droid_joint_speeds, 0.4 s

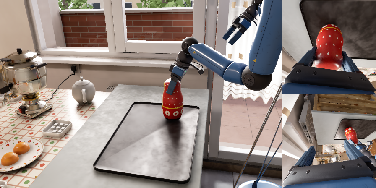R joints 23 -9 141 35 -109 -44, 408 -223 330, 47 39 -79, -64 77 0, 94. L joints -13 1 105 -9 -89 26, 506 152 170, 33 8 -94, -24 97 0, 79. Torso joints 790. Base. Camera -123 1113 676, 59 -69 -42, -77 -63 -5

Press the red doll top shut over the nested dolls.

[0.01, -0.01, 0.01, 0.00, 0.00, 0.00, 0.00, 0.00, -0.01, -0.03, 0.00, 0.03, 0.00, 0.27, 0.000, 0.000, 0.000, 0.000]
